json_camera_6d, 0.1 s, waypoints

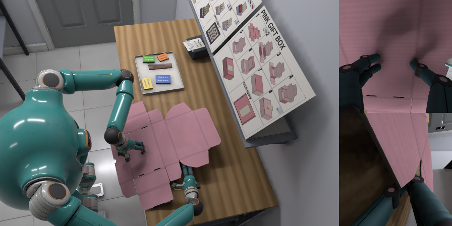R 77 264 1346, -11 -52 85, 3 -85 -52, 0, tips 0 23 143, 12 24 158, -12 21 157. L -170 193 1362, 27 42 87, -94 32 14, 59, tips 0 38 145, 12 -38 147, -12 -37 146. Base. Camera 2120, 7 -51 -86
{"right": {"position": [0.077, 0.264, 1.346], "rotation": [-0.993, 0.031, -0.110, 0.031, -0.854, -0.519], "gripper": 0.000, "thumb": [0.000, 0.023, 0.143], "index": [0.012, 0.024, 0.158], "middle": [-0.012, 0.021, 0.157]}, "left": {"position": [-0.170, 0.193, 1.362], "rotation": [0.222, 0.849, -0.480, -0.937, 0.322, 0.138], "gripper": 0.059, "thumb": [0.000, 0.038, 0.145], "index": [0.012, -0.038, 0.147], "middle": [-0.012, -0.037, 0.146]}, "base": [0.000, 0.000, 0.000]}

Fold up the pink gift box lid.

{"right": {"position": [0.079, 0.263, 1.346], "rotation": [-0.994, 0.032, -0.109, 0.032, -0.838, -0.545], "gripper": 0.000, "thumb": [0.000, 0.037, 0.132], "index": [0.012, 0.014, 0.157], "middle": [-0.012, 0.009, 0.155]}, "left": {"position": [-0.169, 0.194, 1.364], "rotation": [0.226, 0.848, -0.480, -0.951, 0.298, 0.079], "gripper": 0.060, "thumb": [0.000, 0.039, 0.146], "index": [0.012, -0.038, 0.146], "middle": [-0.012, -0.037, 0.146]}, "base": [0.000, 0.000, 0.000]}
